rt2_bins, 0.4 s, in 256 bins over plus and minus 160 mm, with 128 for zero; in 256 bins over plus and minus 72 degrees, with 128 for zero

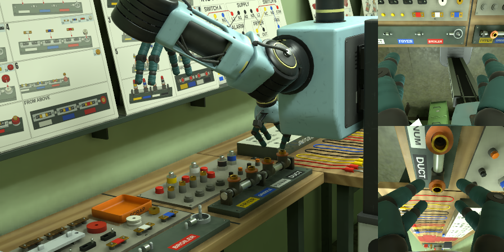R 363 -292 116, 4 -37 -93, 100 10 0, 43, tips 19 -30 131, 19 29 131, -19 29 131, -19 -30 131. L 359 202 388, 0 0 -100, 0 -100 0, 112, tips 19 66 131, 19 -66 131, -19 -66 131, -19 66 131. Base. Camera -544 1279 597, 60 -77 -23, -79 -60 -5

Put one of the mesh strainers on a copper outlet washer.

0 129 131 130 130 128 132 158 128 128 128 128 128 128 128 128 128 128 128 128 128 128 128 128 128 128 0 128 128 128 128 128 128 128 128 128 128 128 128 128 128 128
